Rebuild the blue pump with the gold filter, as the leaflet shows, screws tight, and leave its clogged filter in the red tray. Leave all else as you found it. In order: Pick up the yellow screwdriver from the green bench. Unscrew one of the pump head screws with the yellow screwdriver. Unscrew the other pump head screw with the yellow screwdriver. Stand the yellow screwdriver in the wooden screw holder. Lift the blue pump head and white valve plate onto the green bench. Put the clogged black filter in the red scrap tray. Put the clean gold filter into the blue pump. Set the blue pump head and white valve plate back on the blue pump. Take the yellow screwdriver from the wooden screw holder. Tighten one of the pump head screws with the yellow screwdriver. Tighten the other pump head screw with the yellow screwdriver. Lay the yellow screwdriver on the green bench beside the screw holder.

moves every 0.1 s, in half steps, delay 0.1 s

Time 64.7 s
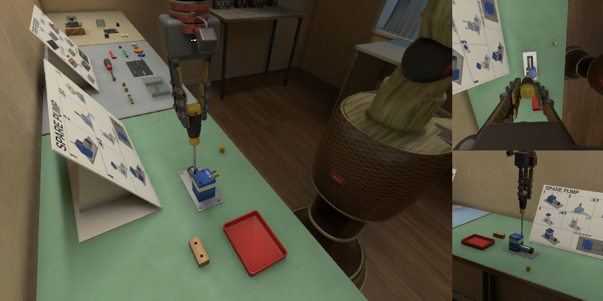C540 R487565358501600499585500552031e580459389

R502500502500384500500
R502500500500382500500
R502500500500382500500
R502500500500380500500
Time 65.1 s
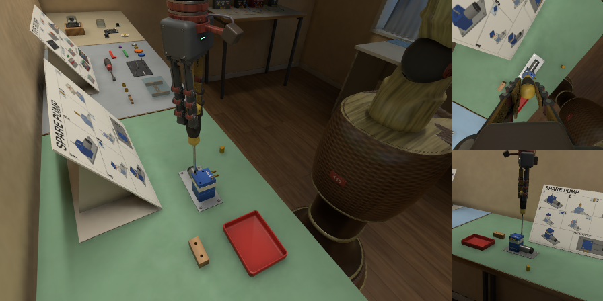C540 R487565358501600499522500598031e580459388

R502500502500380500500
R502500502500382498500
R504500502500382498500
R504500502500382500500
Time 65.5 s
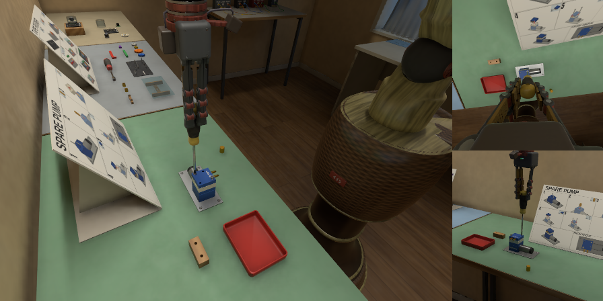C540 R486565358502600500444501583031e579459388

R504500502502380500500
R504500502502380500500
R502500500502382500500
R502500502502382500500
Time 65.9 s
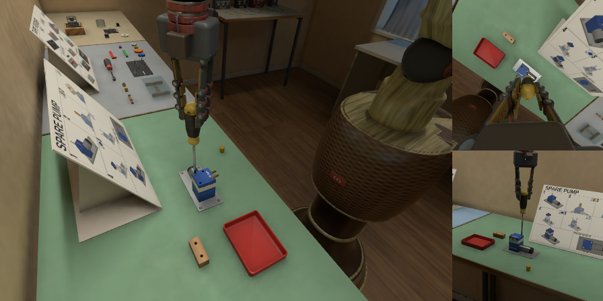C540 R487565358500600500401500515031e580459388

R502500502502382500500
R504500502502382500500
R504500502502382500500
R502500502502380500500
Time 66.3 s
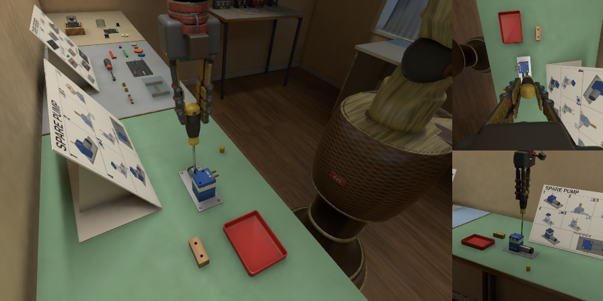C540 R487565357500600501421500439031e580459388

R502500504502380500500
R502498504502388502500
R502492504502428502500
R502488504502478502500
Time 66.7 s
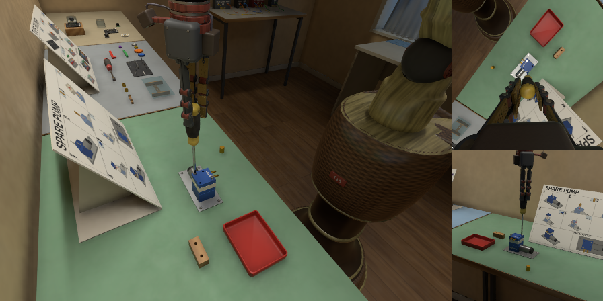C540 R487565357499600500481500402031e581458388

R502486502502544502500
R502490502502594502500
R504494500500622500500
R502496500500628500500
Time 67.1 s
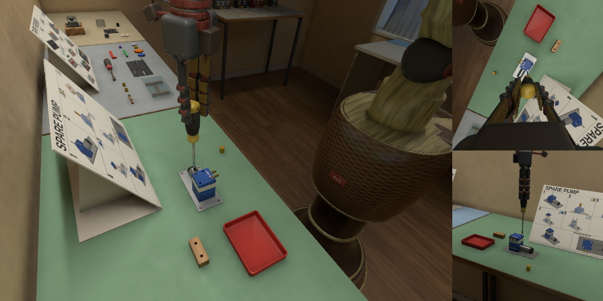C540 R487564358499600501435500424031e581458388

R502498502500630500500
R500496502500630500500
R502496502500628500500
R502494502500628500500
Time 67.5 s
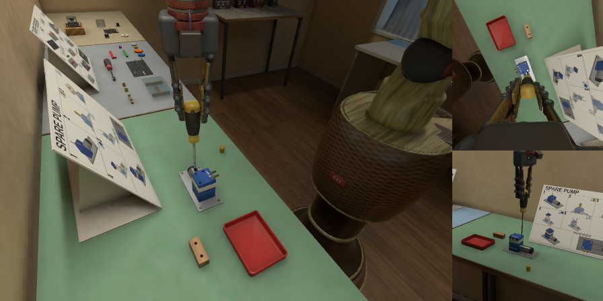C540 R486564358501600501400501504031e580459388

R504496502500628502500
R502496500500630502500
R504496500500630500500
R502496502500630500500
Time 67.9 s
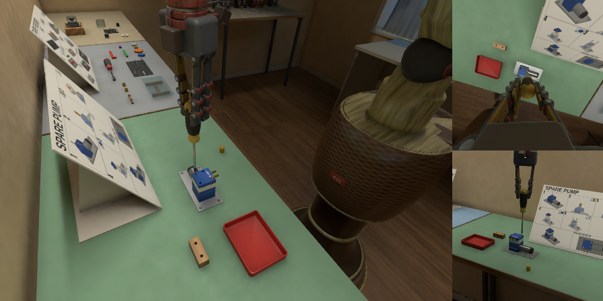C540 R487564358501600500441500581031e580459388

R502496502500628500500
R502496502500628500500
R504496500500628500500
R504496500500630502500
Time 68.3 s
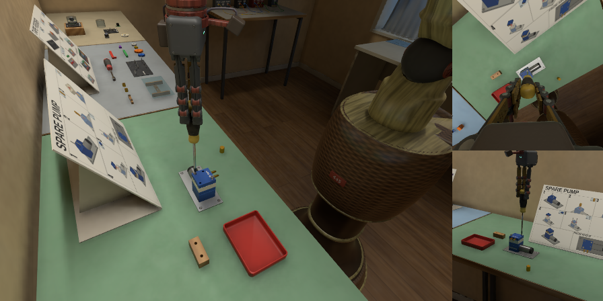C540 R487564358502600499526500597031e580459388

R504496500500630502500
R504496500500628500500
R502496500500628500500
R502498500500626500500
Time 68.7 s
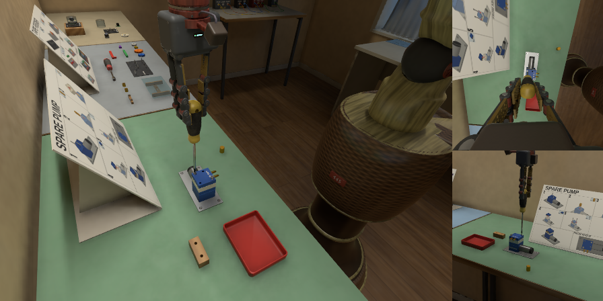C540 R487564358501600498591500540031e581458389

R502496500500608502500
R504498502500584502500
R504502502500550500500
R504510502
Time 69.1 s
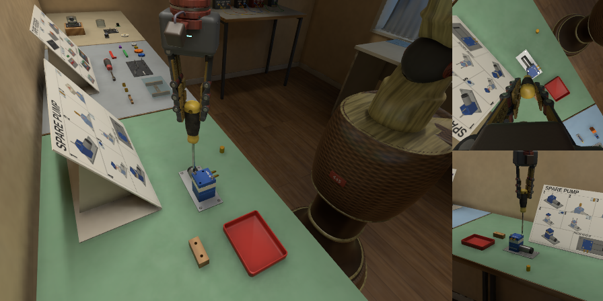C540 R487564358499600499598501481031e581458389

R502508500
hold
hold
R502500502500452502500
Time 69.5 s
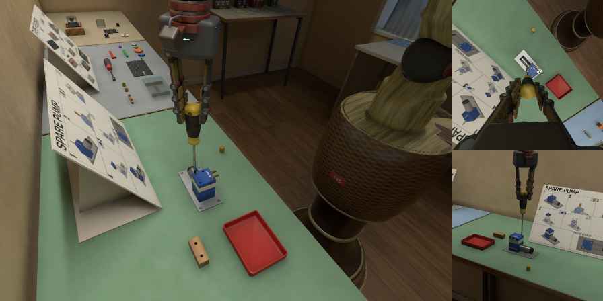C540 R487565358500600499598500480031e581458389

R502500502500404500500
R502500502500376500500
R502500502500374500500
R502500502500374500500
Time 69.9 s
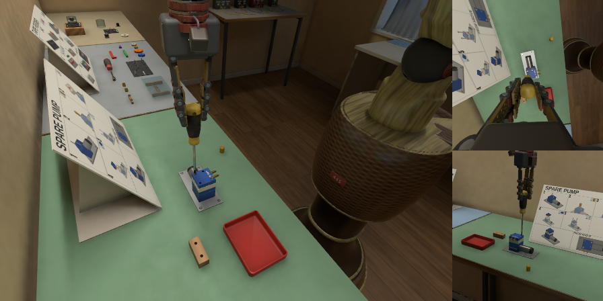C540 R487565358501600499586500551031e580459389

R502500502500374500500
R502500502500374500500
R502500502500374500500
R502500500502374500500
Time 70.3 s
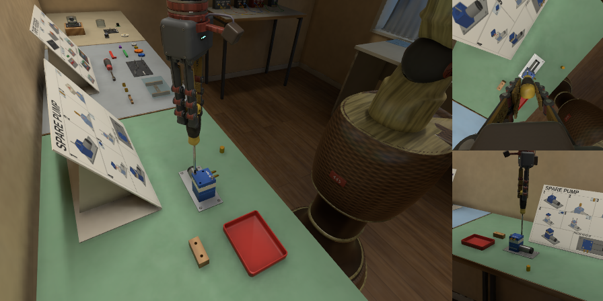C540 R487565358501600499518501598031e580459388

R502500500502374500500
R502500502502374500500
R502500502500374498500
R502500502502374500500
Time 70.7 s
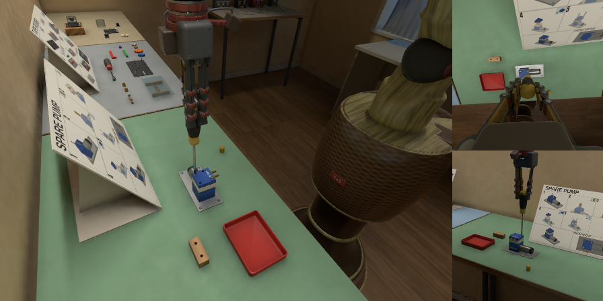C540 R487565358501600500437501577031e579459388

R502500502502374500500
R504500502502374500500
R502500502502374500500
R502500502502374500500
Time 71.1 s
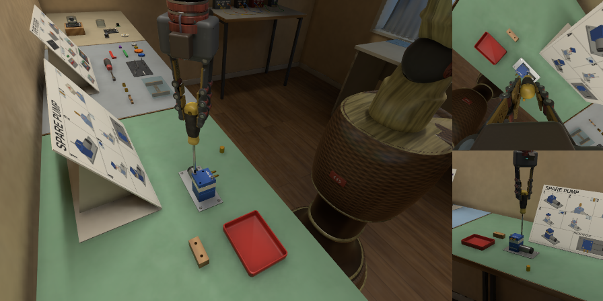C540 R487565357500600501400500502031e580459388

R502500502502374500500
R502500502502374500500
R502500502502374502500
R502500504502374502500
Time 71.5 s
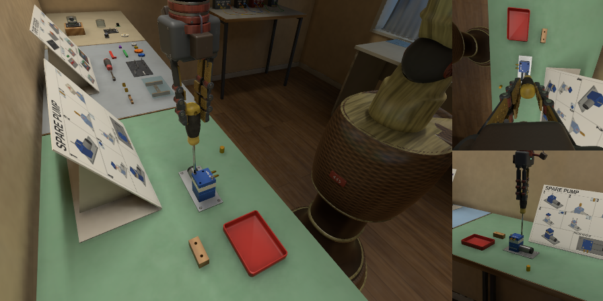C540 R487565357500600501433500426031e580458388

R502498504500382502500
R502492504500422502500
R502486502502474502500
R502486502502544502500
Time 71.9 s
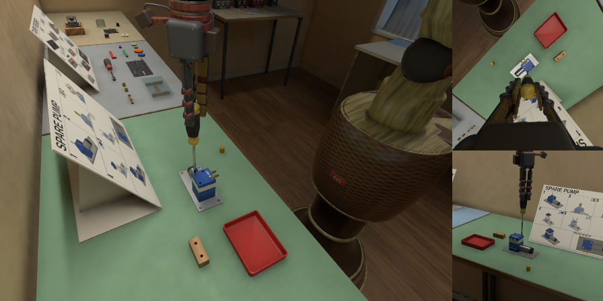C540 R487565358499600500481500402031e581458388

R502490500502596502500
R504494500500622500500
R502496500500628500500
R502496502500630500500
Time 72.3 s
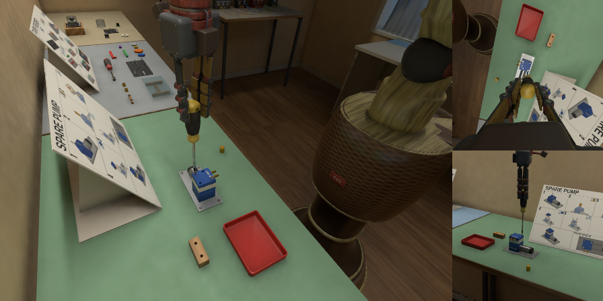C540 R487564358499600502420500441031e581458388

R502496502500630500500
R502494502500628502500
R502496502500628502500
R502496502500628500500
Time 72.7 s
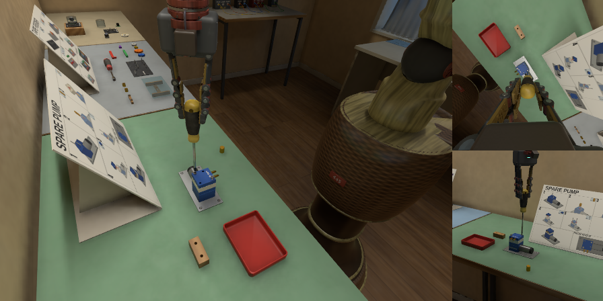C540 R487564358500600502403500526031e580458388

R502496500500630500500
R502496500500630500500
R502496502500628502500
R502496502500628502500
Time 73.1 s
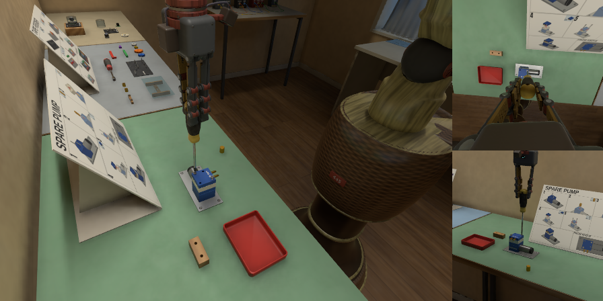C540 R487564358502600501460500592031e580459388

R504496502500630500500
R504496500500630500500
R502496500500628500500
R502496500500628502500
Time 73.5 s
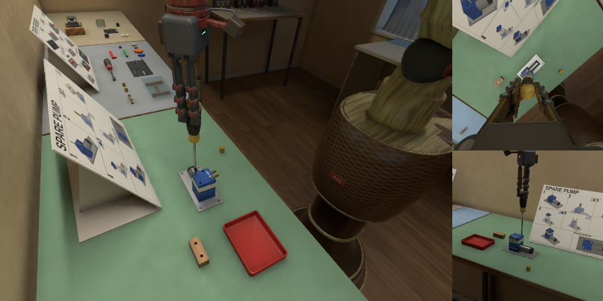C540 R487564358502600499546500589031e580458388

R502496502500630502500
R504496502500630502500
R504496500500626500500
R504496500500608500500
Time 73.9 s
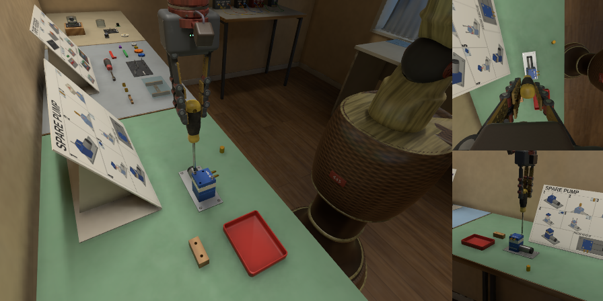C540 R487564358500600499598500519031e581458389

R502498500500584500500
R502504500500548502500
R502510500
R504508500500504500500
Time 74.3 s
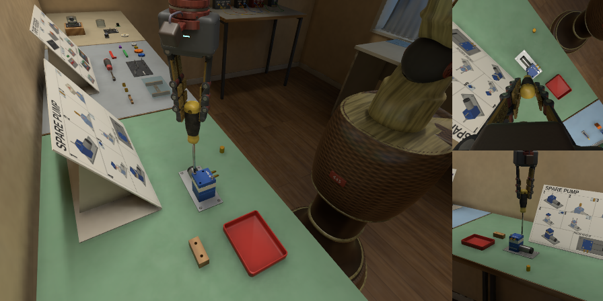C540 R487565358500600498598500480031e581458389

R502502502
hold
hold
R502500502500452502500
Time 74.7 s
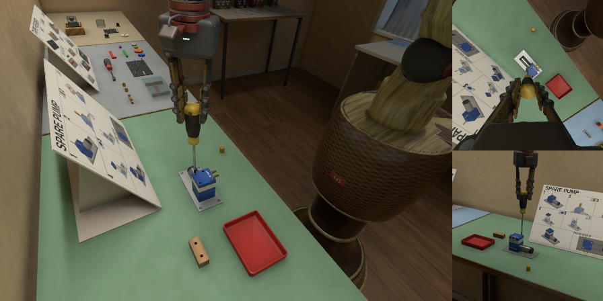C540 R487565358500600498598500479031e580458389

R502500502500404502500
R502500502500376500500
R502500502500374500500
R502500502500374500500
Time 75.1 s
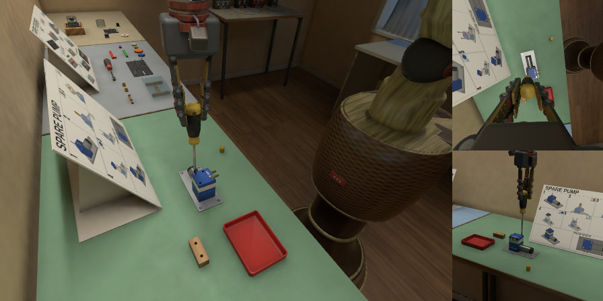C540 R487565358501600498586500550031e580459389

R502500502500374500500
R502500500500374500500
R502500500502374500500
R502500500502374500500
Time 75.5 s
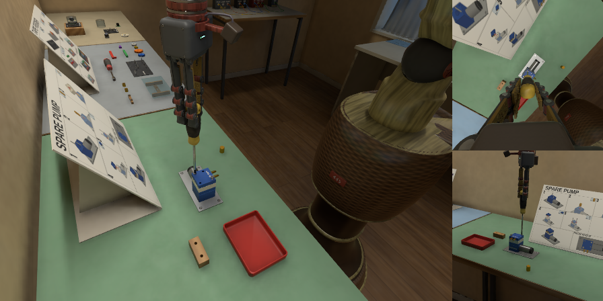C540 R487565358502600499518500598031e579459388

R502500502500374500500
R502500502500374500500
R502500502500374500500
R502500502502374500500
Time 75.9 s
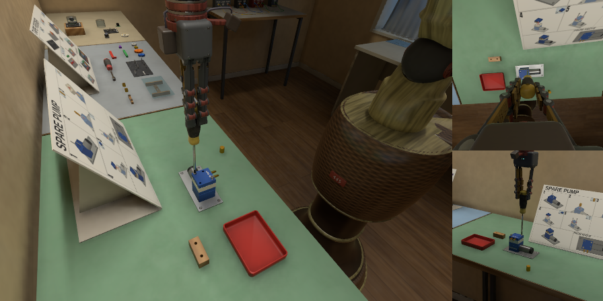C540 R487565358501600500437501578031e579459388

R502500502502374500500
R504500502502374500500
R504500502502374500500
R502500502502374500500
